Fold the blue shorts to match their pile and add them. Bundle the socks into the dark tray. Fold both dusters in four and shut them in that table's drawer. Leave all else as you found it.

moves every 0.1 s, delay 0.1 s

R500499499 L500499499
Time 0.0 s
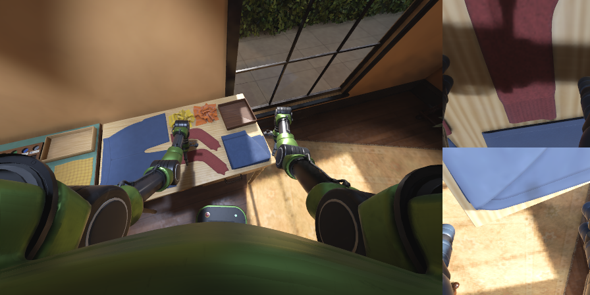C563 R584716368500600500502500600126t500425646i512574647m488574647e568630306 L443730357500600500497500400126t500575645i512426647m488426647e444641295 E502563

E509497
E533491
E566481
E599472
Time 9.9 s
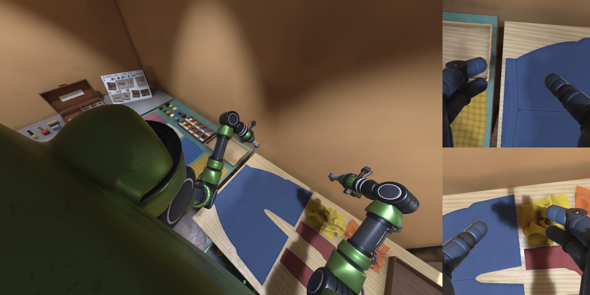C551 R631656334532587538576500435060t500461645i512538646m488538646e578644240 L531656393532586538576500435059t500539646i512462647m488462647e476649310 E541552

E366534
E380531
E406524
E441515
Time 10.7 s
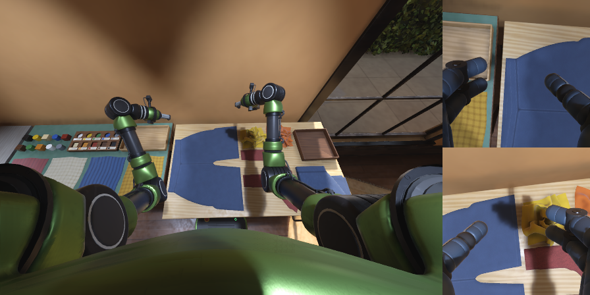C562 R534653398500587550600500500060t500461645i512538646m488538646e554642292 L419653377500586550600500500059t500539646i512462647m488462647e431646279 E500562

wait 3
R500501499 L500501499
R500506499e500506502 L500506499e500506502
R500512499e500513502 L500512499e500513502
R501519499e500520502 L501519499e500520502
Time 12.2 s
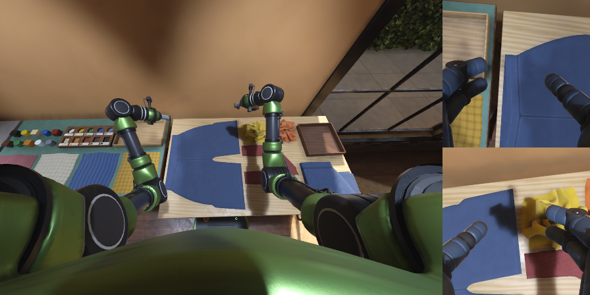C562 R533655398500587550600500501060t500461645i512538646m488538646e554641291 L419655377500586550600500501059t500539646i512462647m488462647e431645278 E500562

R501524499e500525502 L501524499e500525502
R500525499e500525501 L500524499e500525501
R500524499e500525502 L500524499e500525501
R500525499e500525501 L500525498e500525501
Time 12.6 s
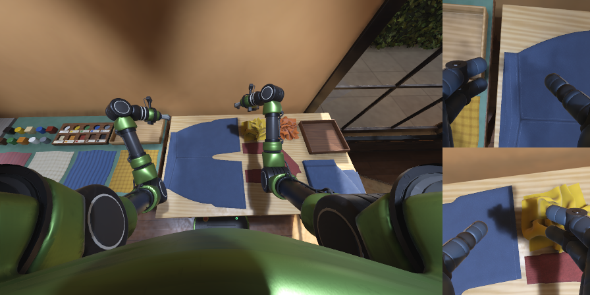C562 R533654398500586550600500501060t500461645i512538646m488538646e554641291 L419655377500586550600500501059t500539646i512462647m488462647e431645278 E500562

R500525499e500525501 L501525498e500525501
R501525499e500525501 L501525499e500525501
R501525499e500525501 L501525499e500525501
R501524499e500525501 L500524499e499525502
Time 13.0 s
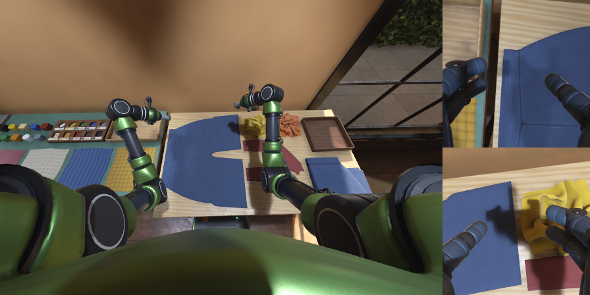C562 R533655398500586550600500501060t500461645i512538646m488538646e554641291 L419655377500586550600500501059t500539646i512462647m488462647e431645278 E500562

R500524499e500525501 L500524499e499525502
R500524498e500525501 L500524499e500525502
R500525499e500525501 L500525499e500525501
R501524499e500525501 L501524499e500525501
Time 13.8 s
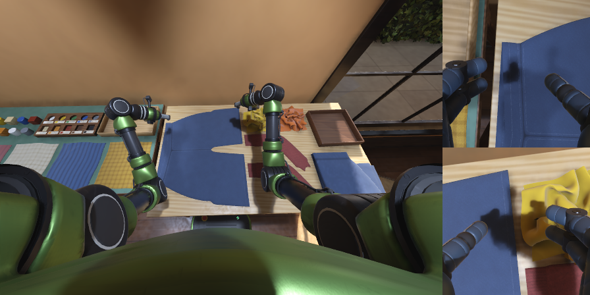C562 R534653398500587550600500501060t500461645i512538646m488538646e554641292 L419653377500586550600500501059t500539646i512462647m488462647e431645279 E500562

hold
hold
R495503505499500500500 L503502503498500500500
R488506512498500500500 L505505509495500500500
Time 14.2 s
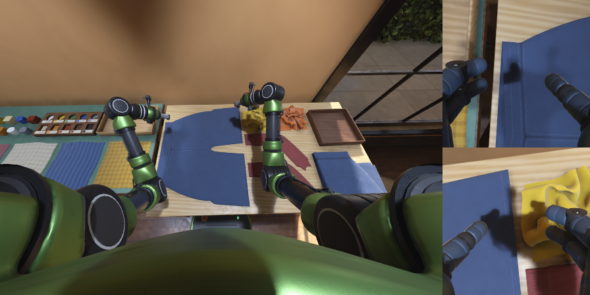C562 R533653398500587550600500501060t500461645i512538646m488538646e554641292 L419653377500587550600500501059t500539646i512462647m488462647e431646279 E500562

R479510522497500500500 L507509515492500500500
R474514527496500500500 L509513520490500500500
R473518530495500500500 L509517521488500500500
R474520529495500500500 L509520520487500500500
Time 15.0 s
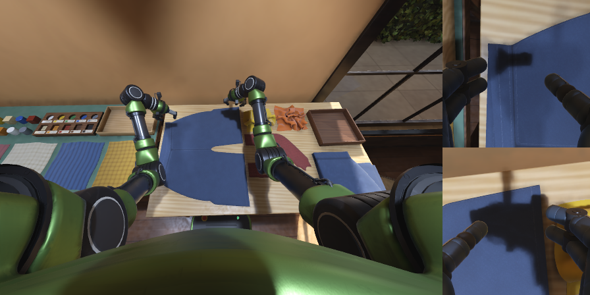C562 R519665415500591541600500501060t500461645i512538646m488538646e548631307 L423665388500596527600500501059t500539646i512462647m488462647e430639294 E500562

R495531519493500501500 L502531509486500500500
R498532517491500502500 L501532508486500500500
R500529513491500503500 L501530505488500500500
R501524508493500502500 L501524503491500500500
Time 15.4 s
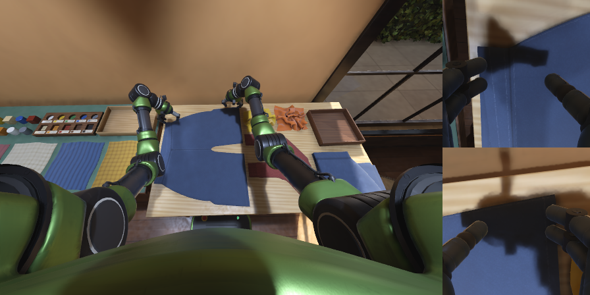C562 R517676422499595532600501501060t500461645i512538646m488538646e546621317 L424676392500599510600500501059t500539646i512462647m488462647e429633302 E500562

R501514503 L501514500494500500500
hold
hold
R501499498
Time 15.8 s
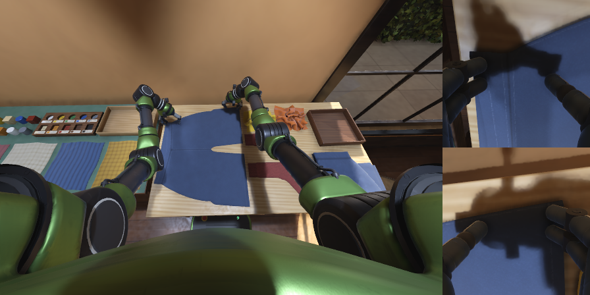C562 R517681424498596528600502501060t500461645i512538646m488538646e546613323 L424681392500600503600500501059t500539646i512462647m488462647e429630306 E500562

hold
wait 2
R501500498500500499500 L500502499
R500502498500500497500 L500504500
R500503499500500495500 L500505500
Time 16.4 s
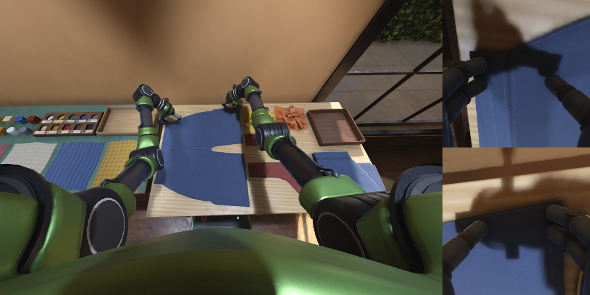C562 R517682424498596528600502501060t500461645i512538646m488538646e546613323 L424681392500600503600500501059t500539646i512462647m488462647e429630306 E500562

R500503499500500494500 L501505500
R500501499
hold
hold
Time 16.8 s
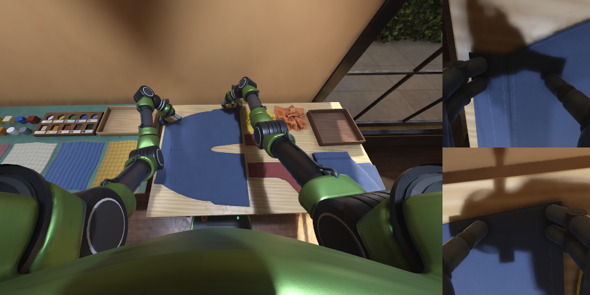C562 R517683424503596528600496501060t500461645i512538646m488538646e544611324 L424683392500600503600500501059t500539646i512462647m488462647e429630306 E500562

R501499498
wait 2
R501500498 L500501499
R501502498 L500502499
hold
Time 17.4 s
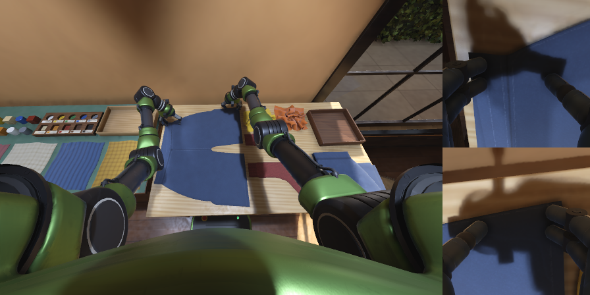C562 R517683424504596528600496501060t500461645i512538646m488538646e544611324 L424684392500600503600500501059t500539646i512462647m488462647e429630306 E500562

hold
hold
R501501498 L501502499
R501502498 L501503499m500499500
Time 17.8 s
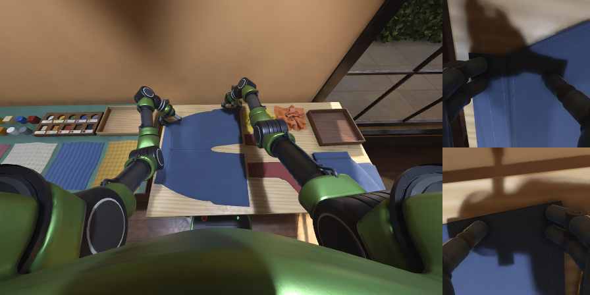C562 R517684424504596528600496501060t500461645i512538646m488538646e544611325 L424684392500600503600500501059t500539646i512462647m488462647e429630307 E500562

hold
Li500499500
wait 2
R499501498t500505499i500496500m500496500 L502503499500500500500t500496499i500503499m500503500
R498501498t500516497i500488499m500488499 L503503499500500501500t500485497i500511498m500511499
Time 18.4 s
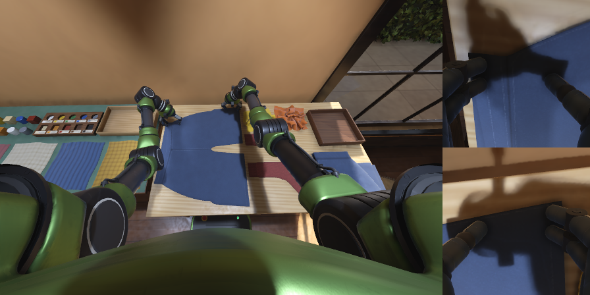C562 R517684425504596528600496501060t500461645i512538646m488538646e544610326 L424684393499600503600501501060t500539646i512462647m488462646e429629307 E500562

R497501498t500528492i500478496m500478496 L504503499t500474493i500520496m500520496
R496501498t500534488i500473493m500471493 L504502499t500466487i500527493m500528493
R496501498500500499500t500526490i500477493m500475493 L504501499t500472490i500524494m500525494
R496500498t500513496i500486496m500485496 L504500499t500485494i500515496
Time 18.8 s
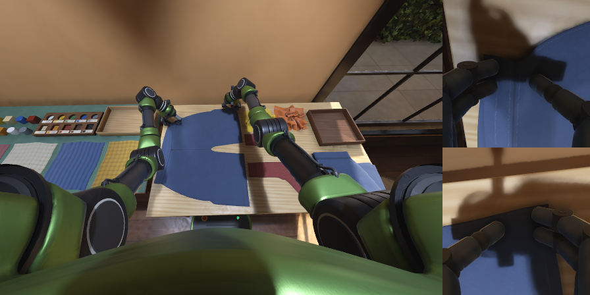C562 R516684424504596528600495501018t500485639i512519643m488521643e544610326 L425685393498600503600502501021t500516640i512479643m488478643e429630307 E500562

R497498497t500498503i500499501m500498501 L504499499t500500502i500502501m500503501
R497498497t500485509i500510505m500510505 L504499498t500514508i500491505m500491505
R497498497t500478509i500517506m500517506 L505499498t500522510i500485506m500485506
R497499498500500499500t500483507i500513505m500514505 L505500499t500519509i500488505m500488505
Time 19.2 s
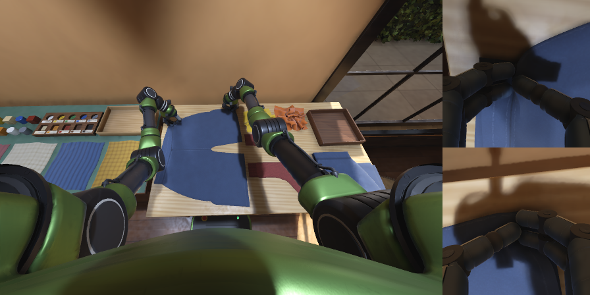C562 R515685424505596528600494501000t500493638i512510642m488510642e543610325 L426685392498600503600502501001t500507637i512489642m488488642e430630306 E500562

R497500498t500489504m500512504 L504500499m500489504
R497500498m500506503 L504502499t500504501i500498501m500495502
R497501498500500499500t500507498i500493498m500496499 L504502499t500494499i500506499m500504500
R497501497500500498500t500518493i500484495m500486496 L505503499t500485494i500513496m500511497
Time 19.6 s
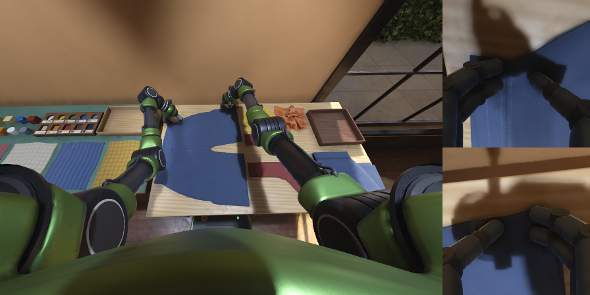C562 R513684425506596528600493501027t500478645i512523647m488521646e542608326 L427684393498600503600502501027t500522645i512478646m488479646e430630306 E500562

R497502497t500528486i500476491m500477491 L505503499t500475489i500521492m500520493
R497501498t500525487i500478491m500478491 L505502499t500472485i500523490m500524490
R497499498t500517491i500484493m500482493 L505500499t500480489i500518492m500519492
R497498498t500512495i500488496 L505499499t500485492i500515494m500516494
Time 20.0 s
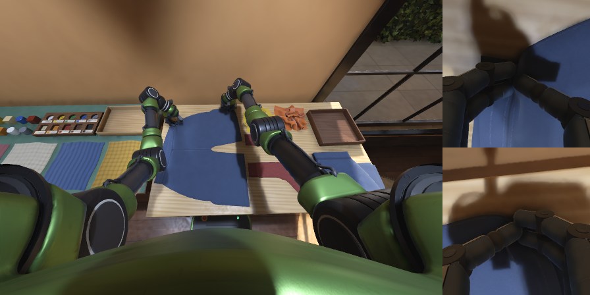C562 R512685424508596528600492501000t500497637i512506641m488507641e541608326 L428685393498600503600502501000t500505638i512492642m488491642e431631306 E500562

R496498498t500513494i500488495 L505500499t500485492i500515494
R496499498t500514493i500487495m500485494 L505500499t500484491m500516493
R495499498t500515492i500486494 L506500499t500483491i500516493m500516493
R495500497m500484493 L506500499t500482490m500517492
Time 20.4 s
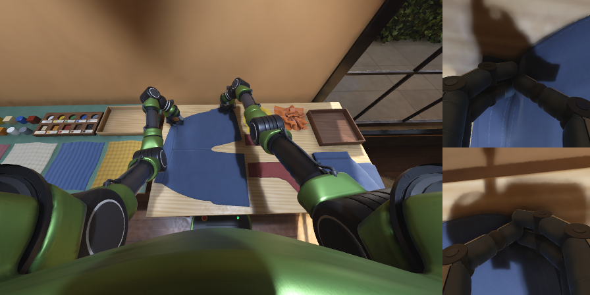C562 R511685424508596528600492501000t500498638i512505642m488506642e540607327 L430685393498600503600502501000t500505639i512493643m488493643e432631306 E500562

Rt500517491i500485493m500483492
R499500497t500517490i500485492 Li500517492
Ri500484492 Lm500518492
Rt500518489m500482491
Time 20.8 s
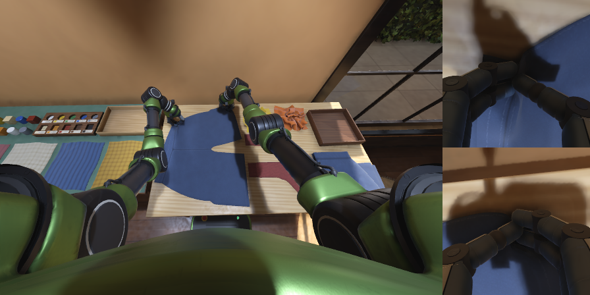C562 R509684424508596528600492501000t500498639i512504643m488506643e539606327 L431685393498600503600502501000t500505640i512493643m488493643e432631306 E500562

Lt500481489
hold
Li500517491m500518491
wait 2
R501497497501500501500 L500498498501500500500
R502494496501500503500 L499495497502500500500
R503489495502500506500i500483492m500482491 L498491496504500499500
R504484493503500508500 L498486495506500499500
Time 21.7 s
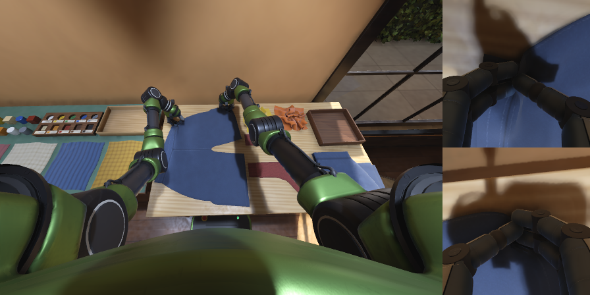C562 R509684424507596528600493501000t500498640i512504643m488505643e540609325 L431684392498600504600502501000t500505640i512493644m488493644e432632305 E500562

R504481491504499506500i500483491 L498484493507500499500i500518491
R503480490505499503500t500519488m500482490 L498484492507500499500
R503481490505500501500 L499484492508500500500
R502483489505500500500 L499486491508500500500
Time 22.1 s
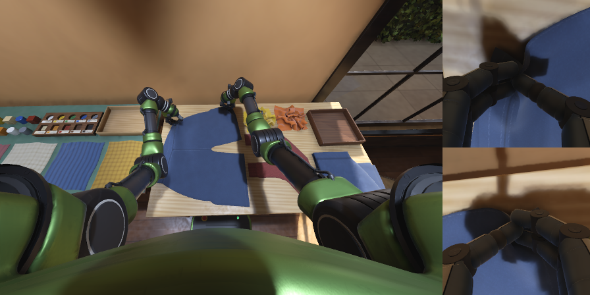C562 R510678422500595532600500502000t500498640i512503643m488504644e543618319 L430680391500599511600500502000t500505640i512494644m488493644e432635300 E500562

R502486490504500500500 L500488492507500500500
R501489492503500500500 L500490493505500500500m500519491
R501493495 L501494495
hold
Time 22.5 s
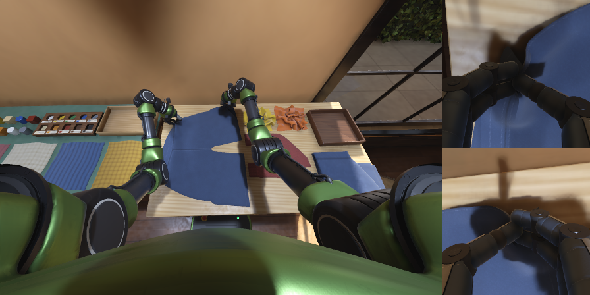C562 R510673419500593537600500502000t500498640i512503643m488504644e544625313 L430676389500598520600500502000t500505640i512494644m488493644e433639295 E500562

Lt500480488
hold
hold
R501492496501500500500 L500495498503500500500m500519490
R501484492503500500500 L500491497507500500500
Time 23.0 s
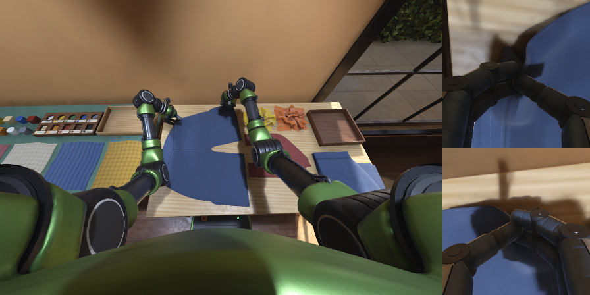C562 R510673419500593537600500501000t500498640i512503643m488504644e544625312 L430675388500598520600500502000t500505640i512494644m488493644e433639294 E500562

R502473487504500500500 L499486494511500500500
R502466482506500500500 L499482491515500500500
R502464478506500501500 L499480489517500500500
R501465475507500501500 L500480488517500501500
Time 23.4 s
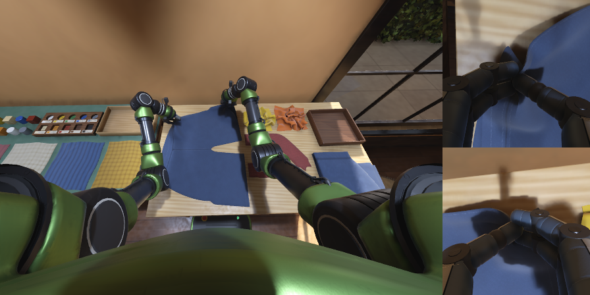C562 R511665415500591541600500501000t500498640i512503643m488504644e544629308 L429671387500595531600500502000t500505640i512494644m488493644e433642289 E500562

R501467473507500500500 L501480486515500500500
R501470471506500500500 L501481484512500500500
R501472468506500500500t500518489 L500481481509500500500
R501474465506500500500 L501482479507500500500
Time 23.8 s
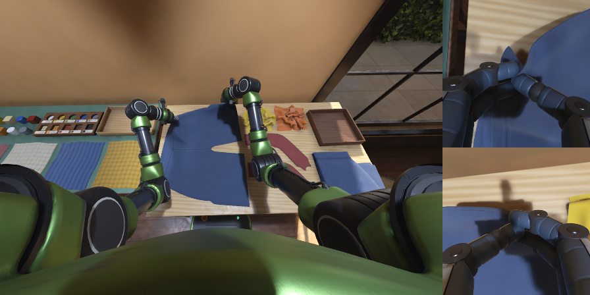C562 R511654407499587549600500501000t500499639i512501643m488504644e545636300 L429664383499588548600500502000t500505640i512494644m488493644e435647279 E500562

R501476462507500500500 L501483476507500500500
R501477461507500500500i500484492m500481490 L501485475507500500500
R501480460507500500500i500484491 L500487475507500500500
R501482460507500500500 L501488475507500500500
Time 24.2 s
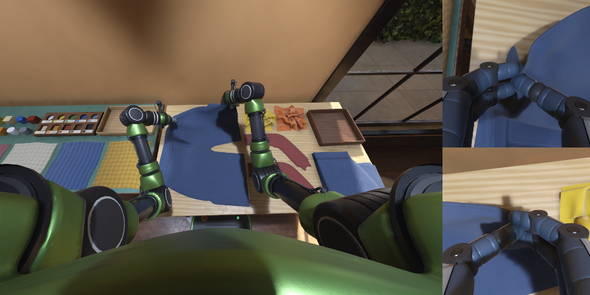C562 R511645395499583556600500501000t500500639i512501643m488504644e546642291 L429659376499583555600500502000t500505640i512494644m488493644e437649271 E500562

R501484460506500500500t500518488m500480489 L501489475507500501500
R501485459506500500500 L501490475507500501500
R501487458506500500500 L501491474506500500500
R501488458507500500500 L501492475506500500500
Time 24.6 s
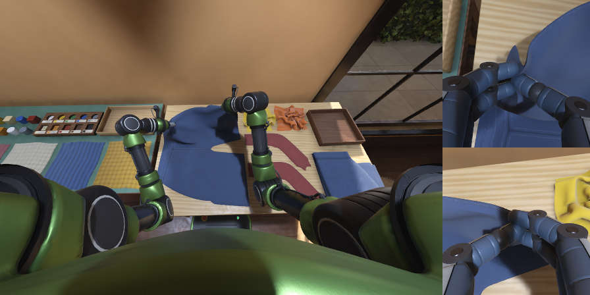C562 R511639382499578562600500502000t500500639i512501643m488504644e547647280 L430655368499578562600500502000t500505640i512494644m488493644e439652261 E500562

R501491464506500500500 L500493478505500500500
R501493472504500500500 L500495482505500500500
R500496483502500500500
R500498492
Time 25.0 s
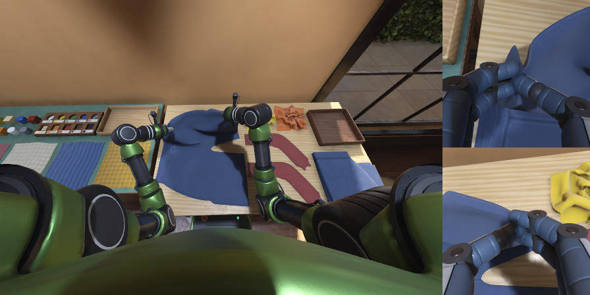C561 R512636369499574568600500502000t500500639i512501643m488504644e549650269 L430652361499574567600500501000t500505640i512494644m488493644e442653254 E500562

hold
R501500499 L501499499
Li500518491
hold
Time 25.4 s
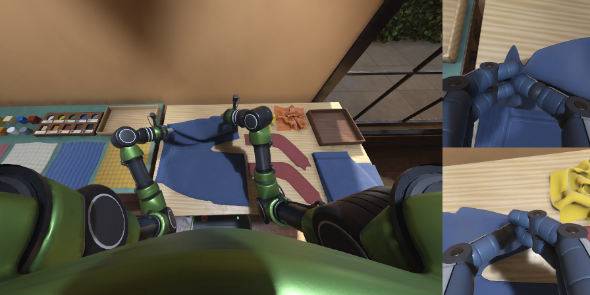C562 R511635367499573568600500502000t500500639i512501643m488504644e549651267 L430652360499573568600500502000t500505640i512494644m488493644e443653252 E500562

hold
L500499500
R500499501 L500500501 B498500500
R500499503 L500500502 B497500500
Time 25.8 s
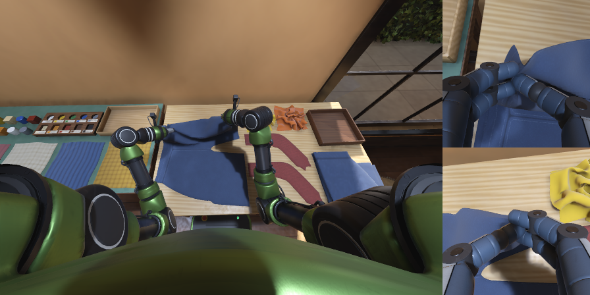C561 R512635367499573568600500502000t500500639i512501643m488504644e549651267 L430652360499573568600500502000t500505640i512494644m488493644e443653252 E500562

R500499504 L500499503 B496500500
R501499505 L500498505 B494500500
R501499507 L500499508 B493500500
R501499508 L500499509 B492500500
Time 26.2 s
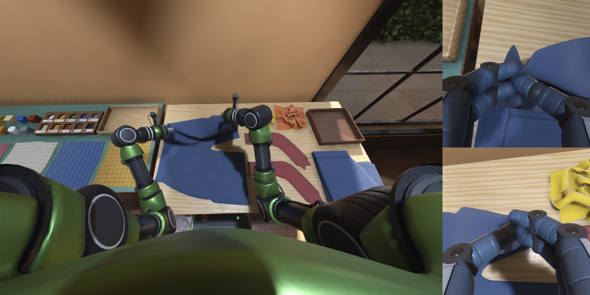C562 R511636369499573568600500502000t500500639i512501643m488504644e549650268 L430652361499573568600500502000t500505640i512494644m488493644e442653253 E500562

R500499510 L501499510 B491500500
R500499512 L501499511 B489500500
R500499513 L501499512 B488500500
R500499514 L500499514 B487500500
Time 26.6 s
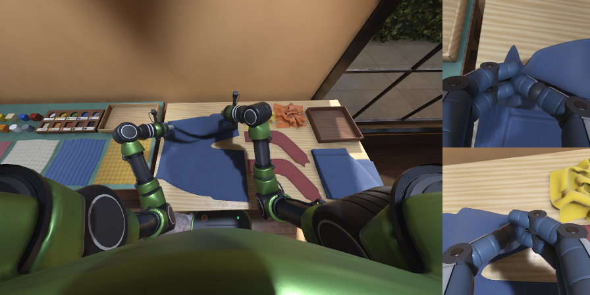C562 R512635373499573568600500502000t500500639i512501643m488504644e548650271 L430652365499573568600500502000t500505640i512494644m488493644e441652256 E500562

R500499515 L500499515 B487500500
R501499516 L500499517 B486500500
R501499517 L501499517 B485500500
R501499518 L501499518 B485500500
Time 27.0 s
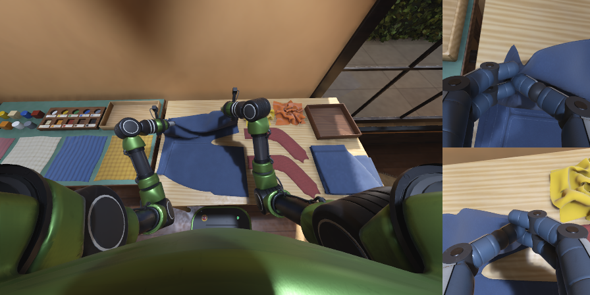C562 R511635378499573568600500502000t500500639i512501643m488504644e548648275 L429652370499573568600500502000t500505640i512494644m488493644e440652261 E500562

R501499518 L501499518 B484500500
R501499519 L500499519 B484500500
R500499519 L500499519 B483500500
R500499520 L500498520 B483500500
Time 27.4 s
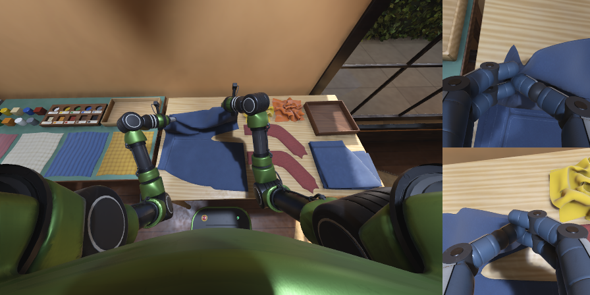C562 R512636385499573568600500502000t500500639i512501643m488504644e547647280 L430653377499573568600500501000t500505640i512494644m488493644e438651266 E500562

R500499520 L501499520 B483500500
R501499520 L501498520 B484500500
R501499520 L501499520 B484500500
R501499520 L500499520 B484500500
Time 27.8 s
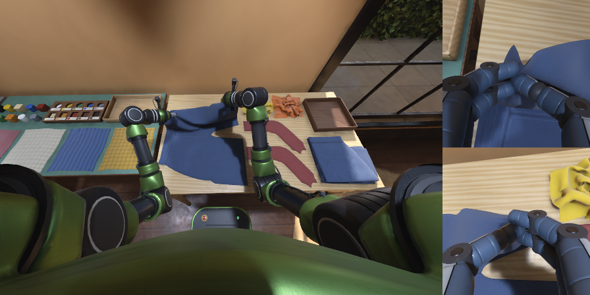C562 R511635392499573568600500502000t500500639i512501643m488504644e546644286 L430652384499573568600500502000t500505640i512494644m488493644e437649272 E500562

R501499519 L500499519 B484500500
R501498518 L500498518 B484500500
R500499517501500500500 L501498517 B485500500
R500499516 L501499517 B486500500
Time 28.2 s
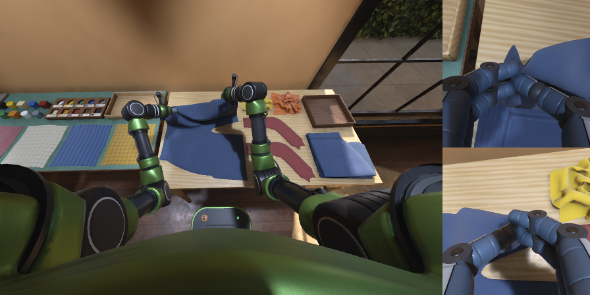C562 R511636399499573568600500502000t500500639i512501643m488504644e546642291 L429652391499573568600500502000t500505640i512494644m488493644e435647277 E500562

R500499516 L501499516 B487500500
R501499515 L500499515 B487500500
R501499514 L500499513 B488500500
R501499512 L500498512 B489500500
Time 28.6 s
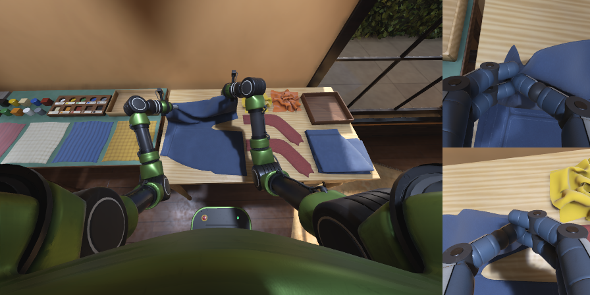C562 R511635405499573568600500501000t500500639i512501643m488504644e545639295 L430652397499573568600500502000t500505640i512494644m488493644e434645282 E500562

R501499511 L501499511 B491500500
R501499510 L501499510 B492500500
R501500508 L500499509 B493500500
R501499507 L500499507 B494500500
